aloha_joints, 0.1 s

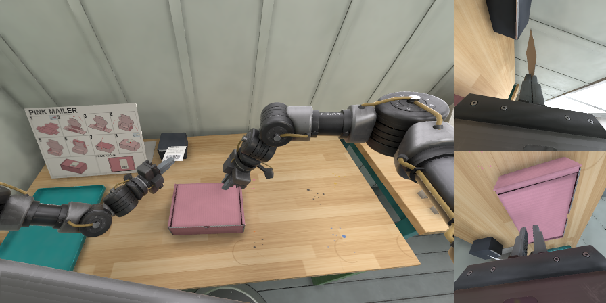R joints 86 8 -102 98 -53 -1 78, 455 62 156, -7 41 -91, -99 -17 0, 13. L joints 44 59 -107 110 54 -13 -33, 530 282 145, 90 -41 -13, 15 2 99, 0. Torso joints 817. Base. Head 8 49. Camera 128 11 710, 64 9 -76, 14 -99 0
[0.762, 1.023, -1.875, 1.916, 0.938, -0.231, -0.581, 0.00, 1.494, 0.141, -1.782, 1.703, -0.933, -0.018, 1.365, 0.12, 0.817, 0.000, 0.000, 0.000, 0.138, 0.862]

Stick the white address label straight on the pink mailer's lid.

[0.673, 0.965, -1.902, 2.096, 1.073, -0.304, -0.820, 0.00, 1.494, 0.141, -1.782, 1.702, -0.933, -0.017, 1.364, 0.12, 0.817, 0.000, 0.000, 0.000, 0.138, 0.862]
